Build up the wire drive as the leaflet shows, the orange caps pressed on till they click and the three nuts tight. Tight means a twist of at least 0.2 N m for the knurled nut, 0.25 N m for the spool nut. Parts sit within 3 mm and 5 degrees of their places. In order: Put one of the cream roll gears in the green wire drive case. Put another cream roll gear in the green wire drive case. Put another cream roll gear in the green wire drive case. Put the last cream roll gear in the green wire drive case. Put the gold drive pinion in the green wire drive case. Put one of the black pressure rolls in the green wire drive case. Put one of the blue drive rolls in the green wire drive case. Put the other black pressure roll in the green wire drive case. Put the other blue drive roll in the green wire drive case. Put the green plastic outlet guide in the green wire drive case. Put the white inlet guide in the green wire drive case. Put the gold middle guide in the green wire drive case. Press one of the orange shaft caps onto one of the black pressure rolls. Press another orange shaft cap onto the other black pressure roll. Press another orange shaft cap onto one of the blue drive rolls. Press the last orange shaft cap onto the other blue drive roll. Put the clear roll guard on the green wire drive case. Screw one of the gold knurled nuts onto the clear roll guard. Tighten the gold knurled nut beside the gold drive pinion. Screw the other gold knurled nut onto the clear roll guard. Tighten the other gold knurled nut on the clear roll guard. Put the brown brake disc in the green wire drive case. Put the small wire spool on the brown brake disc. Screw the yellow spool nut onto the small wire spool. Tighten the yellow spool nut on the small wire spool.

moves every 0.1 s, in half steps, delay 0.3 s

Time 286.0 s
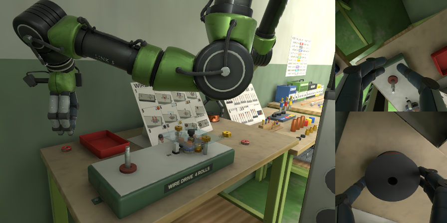C514 R572579566500600500598500478095t500446645i512558646m488558646e595491482 L437541376500600500495500600022t500520646i512481646m488480647e522503350

R500488490t500528498i500476500m500474500
R499470476
R500450450i500477500
R500426424t500528497
R500414402501498502500
R502398388
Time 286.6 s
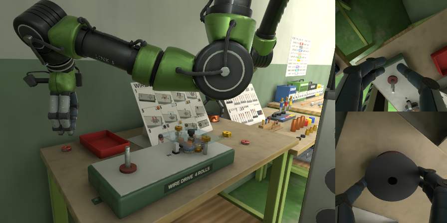C514 R572578564500600499598500478091t500448645i512555647m488555647e595492480 L437541377500600500495500600022t500520646i512481646m488480647e522503350

R501394383500498500500
R501396383500498500500
R499402383
R496406382500498500500
R483414379500494500500
